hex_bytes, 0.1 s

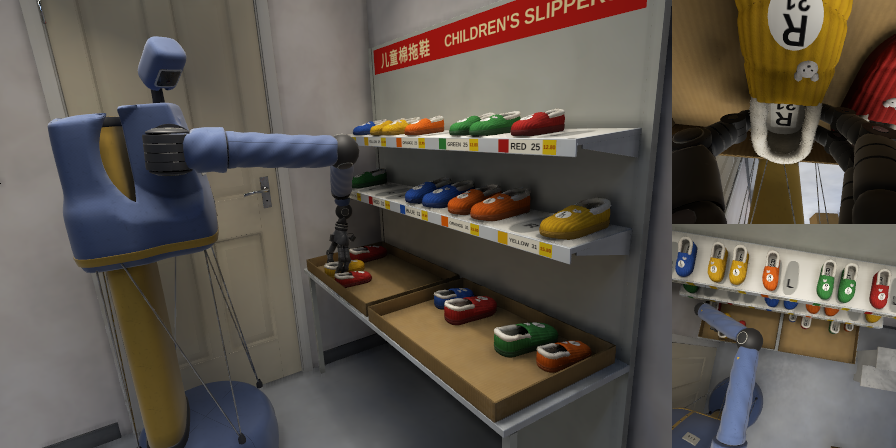R -67 678 1785, -24 96 -15, 50 -1 -87, 70, tips 0 -46 177, 15 47 179, -15 45 179. Base. Camera 729, -2 26 97, 100 9 0

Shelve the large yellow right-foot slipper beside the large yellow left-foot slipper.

800800800800800800A6D8008497E48007CB7F28007D07F1800800800
